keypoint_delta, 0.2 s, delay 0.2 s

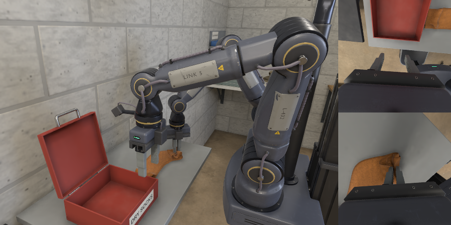R 50 533 941, 3 100 1, 97 -4 23, 8. L -44 353 540, 0 100 0, 41 0 91, 58. Base. Camera 1355, 1 35 94, 100 -3 0

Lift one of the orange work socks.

R492492496503500500510498506 L500500500 B500500500
